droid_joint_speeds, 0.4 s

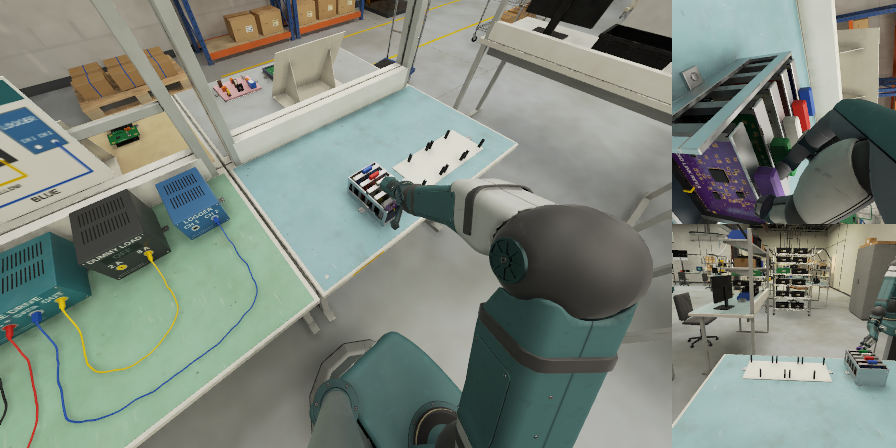R joints -53 32 107 -11 -49, 455 493 114, 59 2 -80, 0 100 3, 9, tips 15 29 124, 15 64 126, 7 43 70. Torso joints 635. Base. Head 52 58. Camera -17 227 716, 33 42 -85, 79 -62 0

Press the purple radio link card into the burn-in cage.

[0.00, -0.09, -0.02, 0.10, 0.00, 0.92, 0.000, 0.000, 0.000, 0.000, 0.000, 0.000, -0.002, 0.000, 0.005, 0.000, 0.000, 0.000, 0.000, 0.00, 0.00]
